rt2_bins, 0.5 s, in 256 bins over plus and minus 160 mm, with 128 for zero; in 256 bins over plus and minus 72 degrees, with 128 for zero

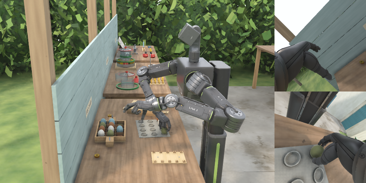R 210 -28 43, 0 0 -100, -76 66 0, 45, tips 12 10 105, 20 68 105, 5 67 106, -8 34 55, -18 33 50. L 420 401 321, 57 -5 -82, -82 7 -57, 81, tips 13 11 103, 20 -89 104, 5 -90 105, -8 -34 56, -18 -32 50. Base. Camera 437 1704 882, -3 -95 -32, -100 3 0

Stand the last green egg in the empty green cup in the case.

0 128 128 128 128 128 128 183 128 134 128 128 123 128 128 124 127 128 128 128 128 128 128 128 128 128 128 128 128 0 128 128 128 128 128 128 128 128 128 128 128 128 128 128 128 128 128 128
